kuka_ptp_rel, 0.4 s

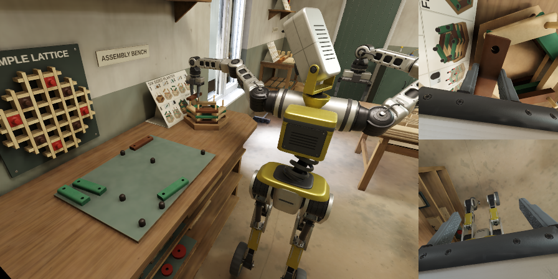R joints 129 39 -99 104 -57 98 -115, 378 -142 295, 0 0 -100, 0 -100 0, 110. L joints 110 39 96 47 66 88 -85, 300 710 165, 0 0 -100, 0 -100 0, 35. Torso joints 401. Base. Camera -911 -13 632, 78 39 -49, 46 -88 3

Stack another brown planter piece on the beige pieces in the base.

L: PTP_REL {A1 -0.33, A2 0.02, A3 0.30, A4 0.05, A5 0.12, A6 -0.25, A7 0.01}
L: GRIP(26.0)
